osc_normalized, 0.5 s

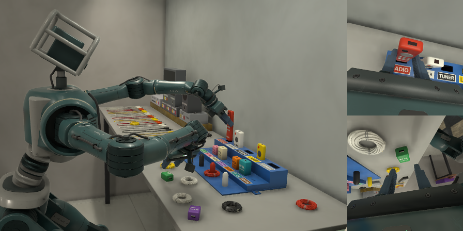R 383 -206 61, -15 69 -71, -98 -21 0, 41. L 724 25 146, 68 -1 -73, -1 -100 1, 35. Base. Camera 16 -1301 463, 32 93 -19, 95 -32 2

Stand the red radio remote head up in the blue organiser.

[0.000, 0.000, 0.000, 0.000, 0.000, 0.000, 0.26, -0.001, -0.005, -0.213, 0.000, 0.000, 0.000, 0.99, 0.000, 0.000, 0.000]
